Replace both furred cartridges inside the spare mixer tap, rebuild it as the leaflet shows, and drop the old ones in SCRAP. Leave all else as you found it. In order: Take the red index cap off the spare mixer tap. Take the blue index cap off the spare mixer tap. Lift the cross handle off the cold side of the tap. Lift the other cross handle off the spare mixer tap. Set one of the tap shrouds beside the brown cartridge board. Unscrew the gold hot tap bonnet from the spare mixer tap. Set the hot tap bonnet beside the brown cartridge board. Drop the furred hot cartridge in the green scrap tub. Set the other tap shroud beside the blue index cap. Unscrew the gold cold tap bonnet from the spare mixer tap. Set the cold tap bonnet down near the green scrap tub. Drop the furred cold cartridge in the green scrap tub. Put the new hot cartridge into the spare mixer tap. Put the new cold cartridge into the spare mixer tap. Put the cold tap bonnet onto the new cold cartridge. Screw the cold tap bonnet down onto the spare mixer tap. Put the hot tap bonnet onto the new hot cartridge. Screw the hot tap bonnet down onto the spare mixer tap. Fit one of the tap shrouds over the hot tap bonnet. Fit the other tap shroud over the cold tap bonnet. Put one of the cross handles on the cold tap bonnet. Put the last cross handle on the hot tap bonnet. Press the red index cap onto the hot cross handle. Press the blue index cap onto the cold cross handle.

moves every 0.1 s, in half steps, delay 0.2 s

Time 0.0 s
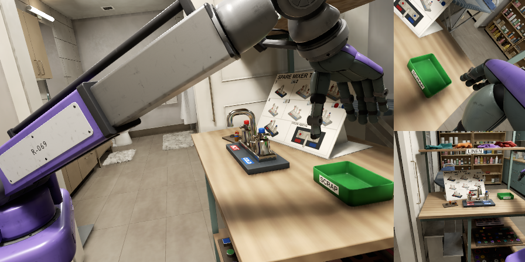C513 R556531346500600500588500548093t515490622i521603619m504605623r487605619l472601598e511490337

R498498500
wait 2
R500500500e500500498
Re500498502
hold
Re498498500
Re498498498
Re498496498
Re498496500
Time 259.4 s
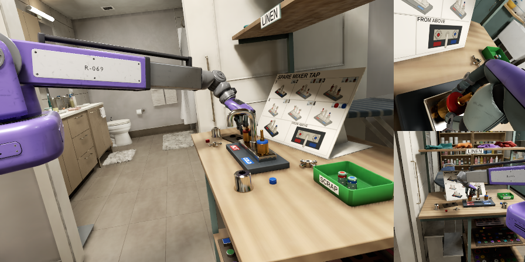C513 R541561466502600500554499416027t515526622i523568623m506567623r492529564l483531556e502507471

R502494500498620500500t502511497i499494499m500495498r500500499
R502496500500618502500t500501500i500499500m500499500r500500499
R502496498500600502500t500499500i500501500m500501500r499500500
R500496498500558502500r499500500
R499496496500522500500t501499500i500501500m500500499r500500499
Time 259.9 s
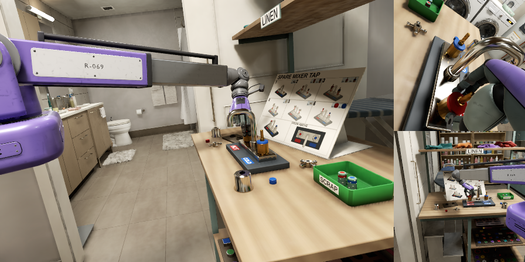C513 R541561466501600498462499407030t514524622i523570623m506569623r493529564l483531557e527507479

Ri500501500m500500499r500500499
R500498498t501496500i500504500m500504500
Rt501493499i500508500m500508500r499501505l500500506
Rt500493500r499501506l500500505
Rt500497500i500504500l500501509
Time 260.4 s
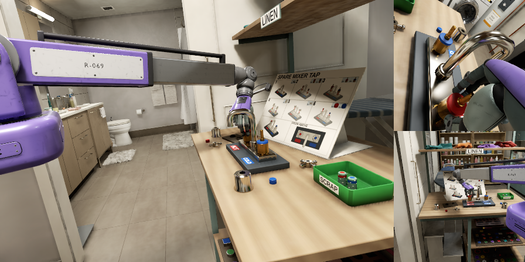C513 R541561466501600498453499412039t515520622i523574623m506573623r492529565l483531558e530507479

R500496498500498500500r500500506l500500504
R498496498500468502500m501501500r500500506l500500506
R498496498500426502500r500500505l500500505
R498496498500394500500r500501503l500501502
R497496496500382498500r500501502l500501502
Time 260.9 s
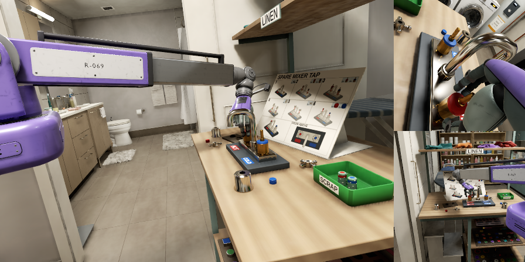C513 R541560466500600498473498404046t515517622i523578623m506578622r492530576l482531567e525507480

R497498496500380498500l500501502
R497498496500380498500l500501503
R498498498500380498500
R498498498500380498500
R499498496502380498500
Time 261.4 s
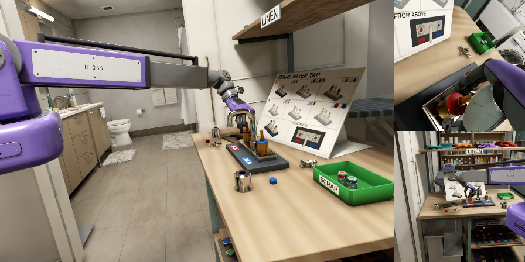C513 R541560466501600499558499418046t515517622i523578623m507578622r492531578l482532570e504506473

R499496496502380498500
R499496496502384498500
R497498496502386498500
R499498496502392500500
R501496496504394499500
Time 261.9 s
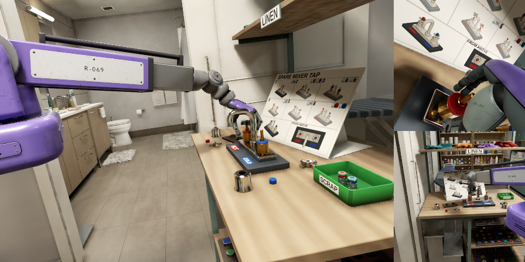C513 R541561466501600500599499513046t515517622i523578623m507578622r492531578l482532570e492506445

R501496496504394499500
R501498496504390499500
R502498498502384500500
R502496500502380502500
R502496500504380501500
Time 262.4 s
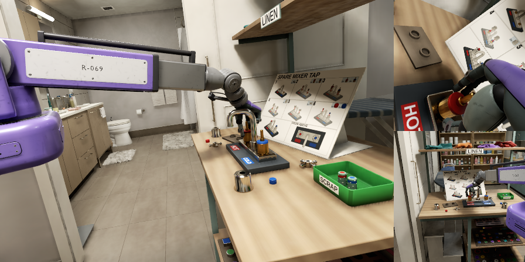C513 R541561466500600501550499587046t515517622i523578623m507578622r492531578l482532570e507506430

R502496498502380502500
R502498498502380502500t500502500i500498500m500498500
R500498500501380504500t500504500i500495500m500496500
R500498500501380504500t500504500
R500496498500380502500t500504500i500494500m500496500
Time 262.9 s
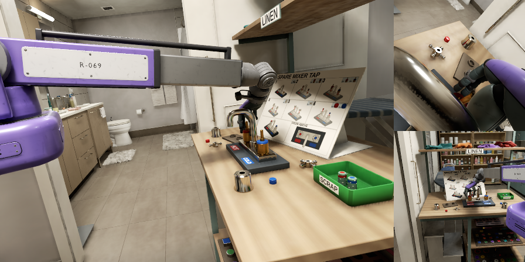C513 R541560466499600501454499589043t515518622i523576623m507576622r492531578l482532570e534507434

R500496498500380502500t500504500i500494500m500496500
R500498498498380502500i500494500m500496500
R498500502498394500500t500504500i500494500m500496500
R498500500500436498500t500504500i500499500m500496501
R498498498500474500500t499500500m500496501
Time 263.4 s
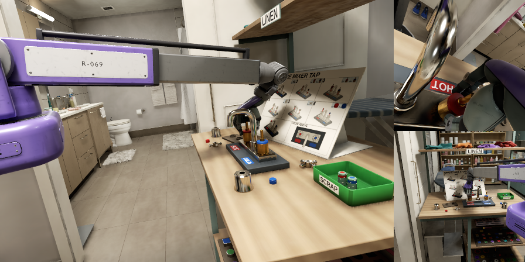C513 R541561466499600500401499512031t516523622i524569623m507570622r492531578l482532570e547507456

R500498498t499502499i500496499m499500500
Rt500514496i499489498m499495497r500500498l501500499
Rt502524492i498484497m499490495r500499496l501499496
Rt502526491i498483496m500487495l502499496
Rt502526491i498483496r500499496l502499496
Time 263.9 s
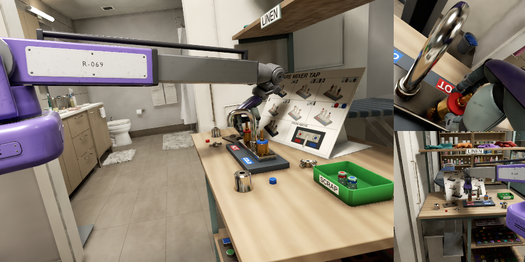C513 R541561466499600499400499500027t516525622i524567623m506568622r492531577l482532569e547507459

Rt502527490i497482496r500499496l502500496
Rt503529489i497482495m500488495r500499496l501499496
Rr500499496l501499496
R500496498500512500500r500499496l500499496
R499494496498552502500r500499496
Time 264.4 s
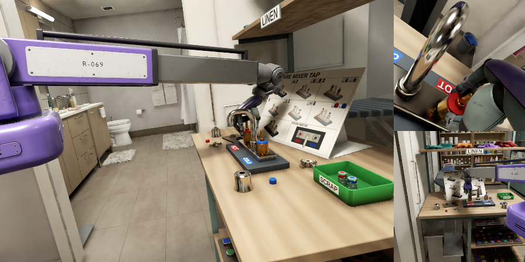C513 R541561466499600499400499501026t515525622i525567623m506567622r492529572l484531562e547507459

R499494496500592502500t503529488i496481495m499487495r500499496l500500498
R499496496500614502500t505529488i496482495r500499496l500501498
R499494496502622500500
R500494498502622500500
R498496498502622500500i497481495r500501498
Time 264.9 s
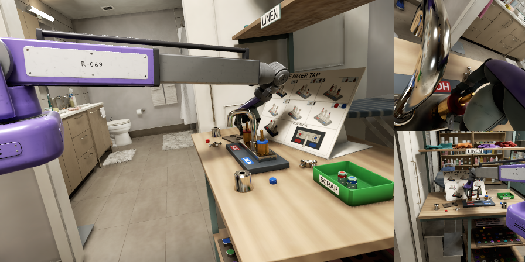C513 R541561466498600500424498565026t514526622i524567623m506568622r492528566l483531557e542507441

R498496498502622500500
R498496498502622498500
R498496498500620498500t506529488r499501498
R498496498500620498500
R498496498502620498500
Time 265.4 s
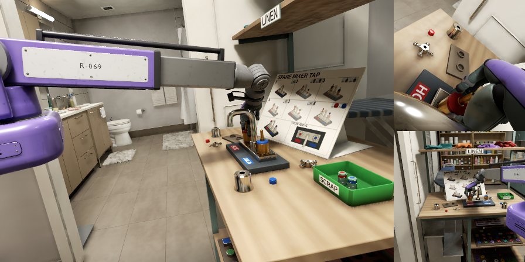C513 R541561466498600501515499599026t514526622i525566623m506567622r492529565l483531557e518507428

R497496496502616498500
R496496499500610498500
R496496499500606498500
R496496501497606496500
R498496500497608496500
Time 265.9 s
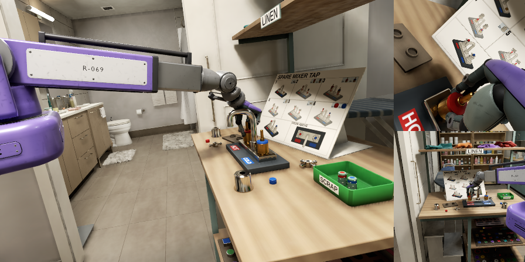C513 R541561466500600502589499545026t514526622i525567623m506567622r492529565l483531557e496506437

R498496500498612498500
R498496498498618498500
R500496498498620498500t507528489i496480495r500500498
R500494500498622498500
R500494500498606498500
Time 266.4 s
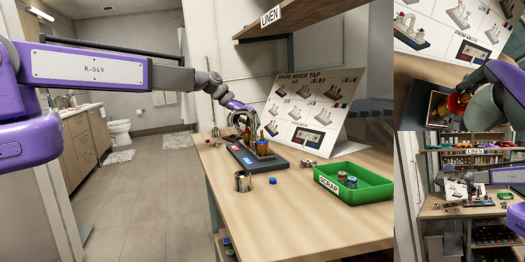C513 R541561466502600501589499454026t515526622i524567623m506567622r492529565l483531557e494507460

R498494500498580500500
R498494500498556500500
R498494498498548502500
R498494498498548502500
R498494498498548500500
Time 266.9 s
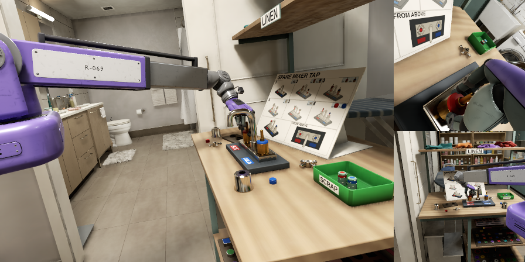C513 R541561466503600499546498411026t514526622i524567623m506567622r492529564l483531557e504507473

R498494498500548500500t509529488
R498496498500548500500
R498494498500538502500
Rt513529488
hold
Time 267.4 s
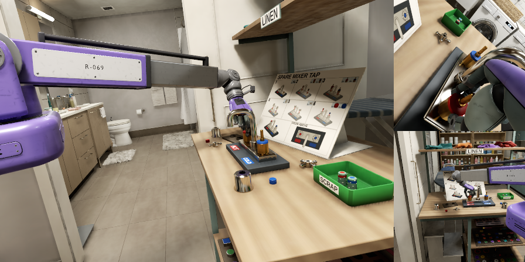C513 R541561466502600498509498400025t510526621i524566623m506568622r492529564l483531557e513507478

hold
R496494499500514500500t515529488
R496494499500524500500
R498494498500522500500
hold
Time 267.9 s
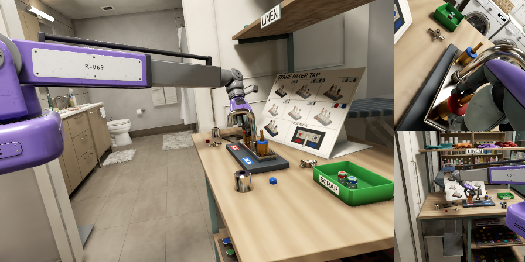C513 R541561466502600498497498400026t512526622i524566623m506568622r492529564l483531557e518507479

R496496499
hold
Rt514530487i496481494m499485494
Rt508516496i498490498m500492498r500500499
Rt499500500i500499500m501500500r500500501l500500501
R496498499t500499500i500501500m500501500r499500500l499500500
Rr500500499l501500500
Rt501500500i499500500m499501500r500500499l501500500
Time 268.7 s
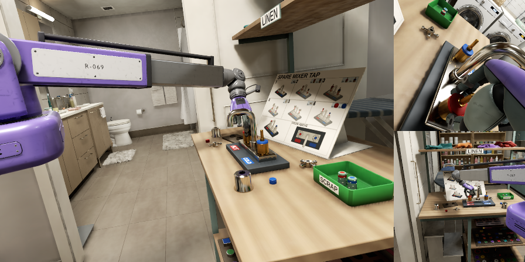C513 R541561466502600498493498400029t512524622i525567623m507570623r492529565l482531557e519507479

Rt500499500i499500500l501500500
Rt500496500i499504500m500505500r500500501l500500501
Rt501493500i499510499m500508500r500501505l500500502
R498496498t502492500i499514498m501511500r500501506l500500507
R500490498i499509499l500501510
R500480498i500503499m500503500r499502508l499501507
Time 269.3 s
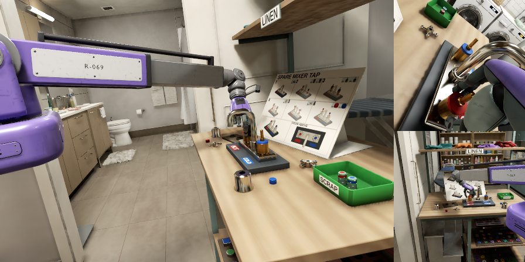C513 R541561466501600498493498400041t513519622i524575624m506576623r492529567l483531558e519508480

R499468496t501499500r499501503l500500502
R499466496500480500500m500498500r499501503l500501502
R499478496500446500500i500499500m500499500r500501503l500501505
R498492498500416500500l500500505
R498498498500404500500l500500504
